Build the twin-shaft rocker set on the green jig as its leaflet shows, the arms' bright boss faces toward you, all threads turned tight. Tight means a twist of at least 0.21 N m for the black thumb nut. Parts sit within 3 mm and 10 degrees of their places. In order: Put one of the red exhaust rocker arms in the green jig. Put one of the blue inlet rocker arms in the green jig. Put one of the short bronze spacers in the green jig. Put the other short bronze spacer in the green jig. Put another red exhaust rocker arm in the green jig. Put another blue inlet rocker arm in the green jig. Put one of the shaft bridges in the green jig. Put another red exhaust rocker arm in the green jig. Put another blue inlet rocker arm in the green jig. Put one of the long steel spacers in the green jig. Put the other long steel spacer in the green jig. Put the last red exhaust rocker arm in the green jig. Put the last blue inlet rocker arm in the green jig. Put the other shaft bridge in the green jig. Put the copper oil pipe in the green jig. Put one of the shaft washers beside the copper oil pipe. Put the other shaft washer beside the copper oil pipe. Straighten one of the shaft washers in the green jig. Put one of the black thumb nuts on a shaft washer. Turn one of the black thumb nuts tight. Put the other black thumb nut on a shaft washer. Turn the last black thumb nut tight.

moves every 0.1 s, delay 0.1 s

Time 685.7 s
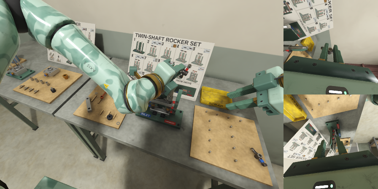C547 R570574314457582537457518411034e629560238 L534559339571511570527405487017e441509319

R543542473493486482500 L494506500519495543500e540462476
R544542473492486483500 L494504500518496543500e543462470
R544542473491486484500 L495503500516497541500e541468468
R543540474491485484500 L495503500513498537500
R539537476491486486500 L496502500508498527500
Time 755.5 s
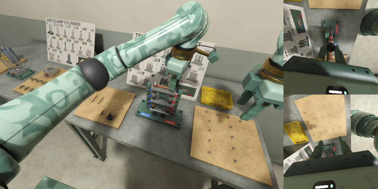C547 R577576306500600500464500407050e624542256 L531579337500600500444500417026e466551319

hold
L501498499500475500510
L501498499500450500508
L500499500500441500500
L499500500500441500500
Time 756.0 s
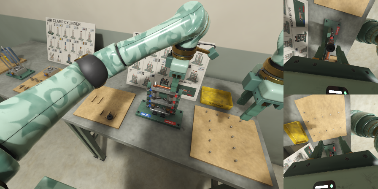C547 R577576306500600500464500407050e624542256 L532579337500600500465500406036e465548320

L499499500500441500500e494484503
L499499499500441500500
L500500499500441500500
L500499500501441500500
L499499500500441500500
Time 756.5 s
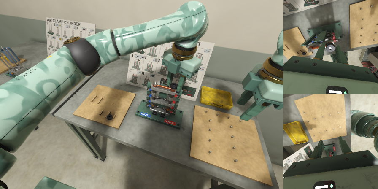C547 R577576306500600500464500407050e624542256 L531579337500600500569500428034e462538322

L499499499500441499500
L499499499500441500500
L499499499500441500500
L500499499500441500500
L499499500500441500500
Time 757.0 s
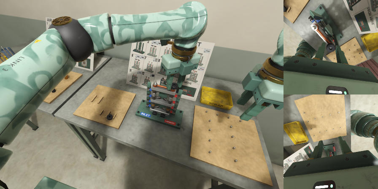C547 R577576306500600500464500407050e624542256 L531578337500600500595500531034e460528321

L499499500500441500500
L500499499500441500500
L500499499500442500500
L500499499500442500500
L499500499499441500500
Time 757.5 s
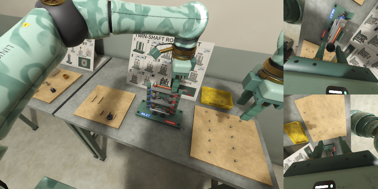C547 R577576306500600500464500407050e624542256 L531578337500600500502500600034e461518319

L499500499500441500500
L499499499500441500500
L500499499500441500500e505487494
L500499500500441500500e503494497
L500499500500441500500e501500500
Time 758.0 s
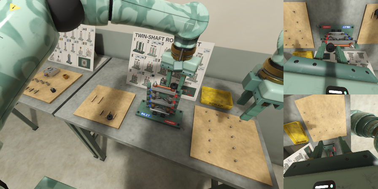C547 R577576306500600500464500407050e624542256 L531579337500600500411500545034e463509316

L500500499500441500500e500502501
L500499500500445500500e500500500
L500499499500466500500
L500499499500492500480
L500500499500523500500
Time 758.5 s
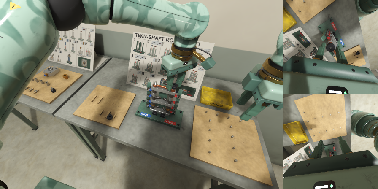C547 R577576306500600500464500407050e624542256 L531579337500600500412500453034e463509315

L499500499500548500500
L499500499500558500500
L499500499500560500500
L499500499500560500500
L500500500500560500500
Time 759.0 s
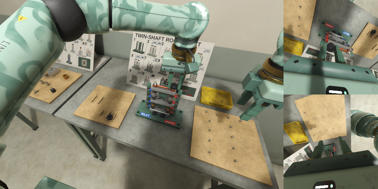C547 R577576306500600500464500407050e624542255 L531579337500600500404500530025e461516319

L500500500500560500500
L500500500499560500500
L500500499499559500500
L500499499500559499500
L500499499500559499500
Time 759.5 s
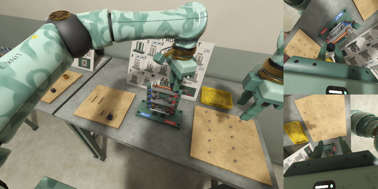C547 R577576306500600501464500407050e624542256 L531579337500600500475500597025e460527321

L500499499500559500500
L501499499499559500500
L501499499499559500500
L501499499500560500500
L501499499500559500500
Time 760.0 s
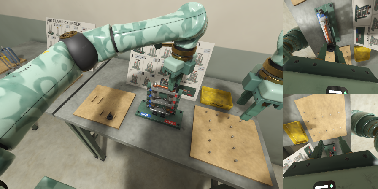C547 R577576306500600500464500407050e624542255 L531579337500600500583500556025e461537322

L501499499500559500500
L501499499500559500500e507519497
L501499499500559500500e505514497
L500499499500559500500e503505499
L500499499500559500500e501501500
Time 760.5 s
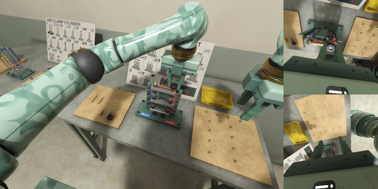C547 R577576306500600500464500407050e624542255 L531579337500600500586500450025e464546321

L500499499500559500500e501500500
L500499499500559500500e501500500
L500499499500559500500
L500499499500559501500
L500499499500555501500
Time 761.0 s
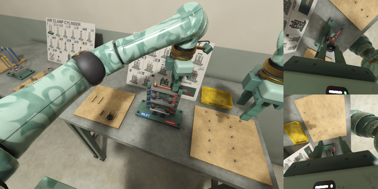C547 R577576306500600500464500407050e624542256 L531579337501600500493500400025e464548320

L500499499500535500500
hold
L500499500500502500500
hold
hold
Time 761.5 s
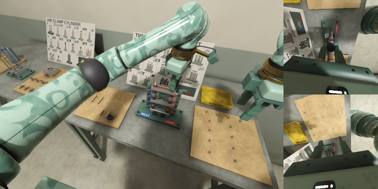C547 R577576306500600501464500407050e624542256 L531579337500600500443500418025e466552319

L500499500500475500510
L500499500500450500509
L500499500500441500500
L500499500500441500500
L499499499500441499500
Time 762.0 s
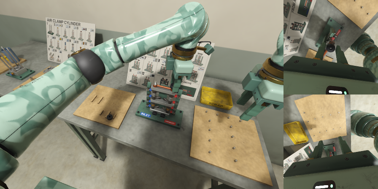C547 R577576306500600500464500407050e624542256 L531579337500600500509500400034e464546321

L499499499500441499500
L499499499500442500500
L500499500500442500500
L500500500500441500500
L499500500500441500500
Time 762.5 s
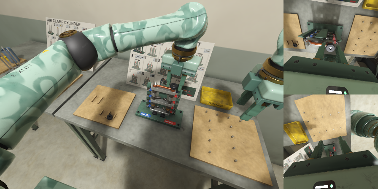C547 R577576306500600500464500407050e624542256 L531579337500600500589500454034e461535322

L499499499500441500500
L499499499500441500500
L499499499500442500500
L499499499500442500500
L500499499500441500500
